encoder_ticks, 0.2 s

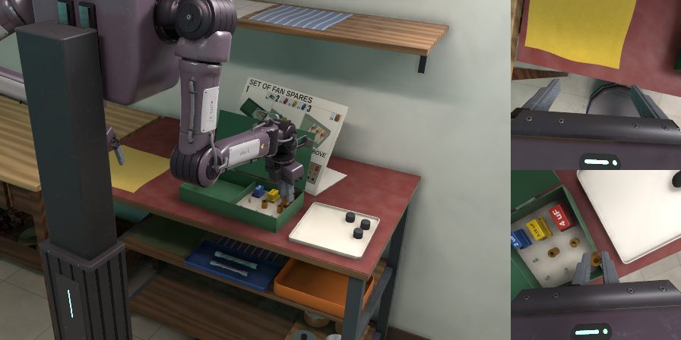R joints -13 2 1 97 5 -75 13, 410 -256 880, 16 -6 -99, -31 -95 0, 17. L joints -55 37 -5 125 0 -49 49, 244 287 917, 35 8 -93, 22 -98 0, 110. Torso joints 938. Base. Camera -855 -900 1702, 76 45 -46, 52 -85 3
1896,2066,2058,3156,2107,1197,2193,17,1420,2474,1993,3469,2046,1494,2611,110,938,0,0,2048

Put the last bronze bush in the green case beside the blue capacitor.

1922,2085,1963,3140,2116,1191,2195,0,1420,2474,1993,3469,2046,1494,2611,110,938,0,0,2048
